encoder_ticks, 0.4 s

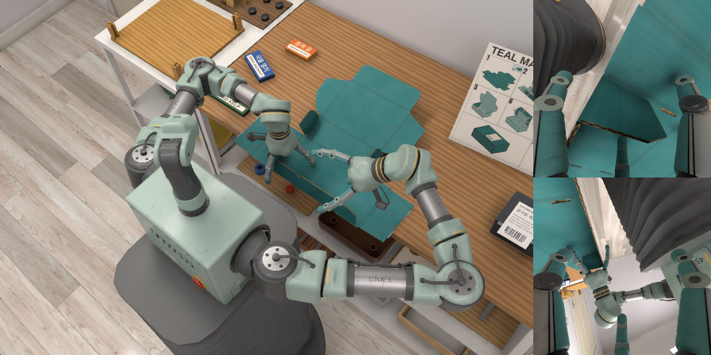R joints 86 61 -75 121 -66 81 66, 333 -125 186, -30 74 -60, -72 24 65, 142, tips 0 -82 146, 71 41 147, -71 41 146. L joints 81 30 -85 124 -137 116 114, 393 97 13, 4 0 -100, 49 87 2, 142, tips 0 82 147, 71 -41 147, -72 -41 147. Torso joints 314. Base. Camera -248 -616 1346, 35 45 -83, 67 -74 -12
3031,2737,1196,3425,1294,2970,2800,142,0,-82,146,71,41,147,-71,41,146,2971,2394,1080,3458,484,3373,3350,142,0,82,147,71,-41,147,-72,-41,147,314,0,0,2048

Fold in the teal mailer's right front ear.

2929,2907,1223,3613,1329,2923,2588,142,0,-82,146,70,41,147,-71,41,147,2957,2394,1076,3434,495,3361,3330,134,0,72,150,70,-41,147,-66,-34,149,313,0,0,2048
